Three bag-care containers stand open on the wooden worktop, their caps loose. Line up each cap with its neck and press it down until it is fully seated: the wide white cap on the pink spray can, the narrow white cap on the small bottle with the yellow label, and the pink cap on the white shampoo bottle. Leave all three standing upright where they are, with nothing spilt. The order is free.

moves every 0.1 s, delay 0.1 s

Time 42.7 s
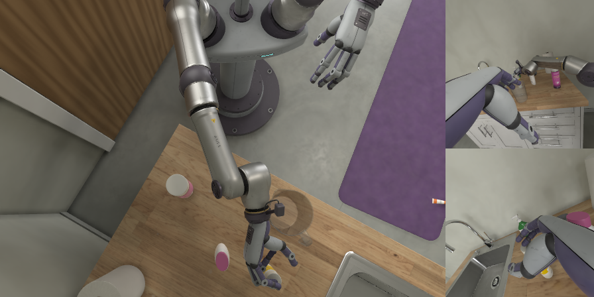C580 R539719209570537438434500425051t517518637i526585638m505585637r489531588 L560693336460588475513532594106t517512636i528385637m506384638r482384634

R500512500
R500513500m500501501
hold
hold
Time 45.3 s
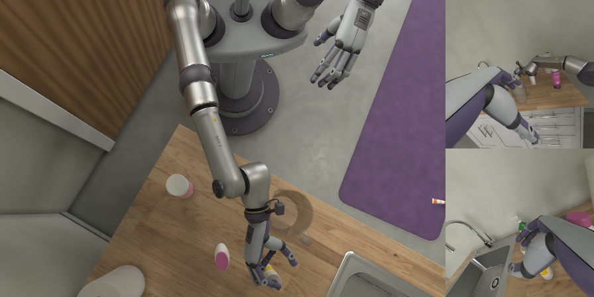C580 R539717209569537438434499425051t516518637i526585638m506586639r489531588 L560693336460588475513532594106t517512636i528385637m506384638r482384634

R493475519
R489476530
R487478536500500500500
R487483536
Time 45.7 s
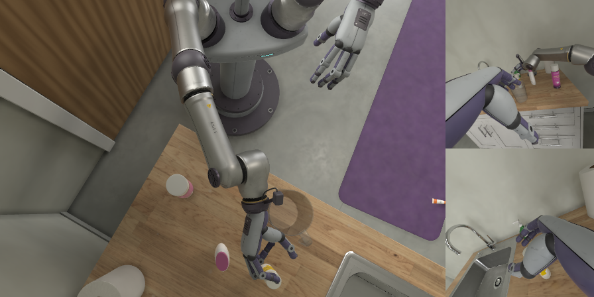C580 R536707216569537438434500425051t516518637i526585638m506586638r489531588 L560693336460588475513532594106t517512636i528385637m506384638r482384634

R489485534
R490487530
R491489526
R493491521
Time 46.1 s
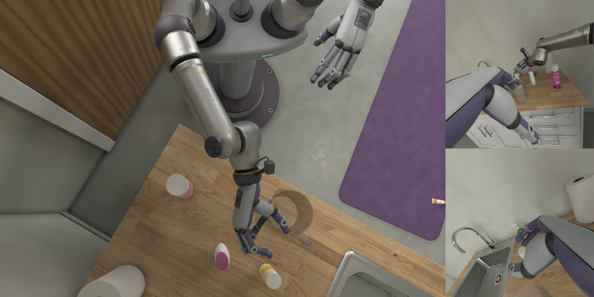C580 R531700231570537438434500425051t516518637i526585638m505586638r489531588 L560693336460588475513532594106t517512636i528385637m505384638r482384634

R496495513
hold
hold
hold
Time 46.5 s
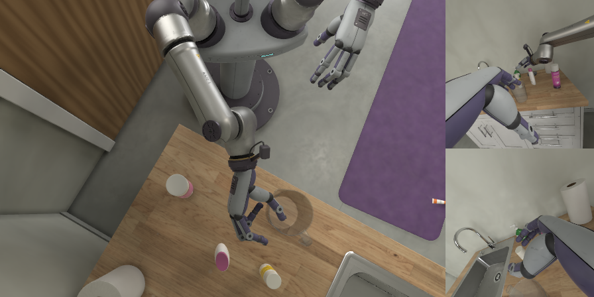C580 R529698237570537438434500425051t516518637i526585638m506586638r489531588 L560693336460588475513532594106t517512636i528385637m505384638r482384634

hold
hold
hold
hold
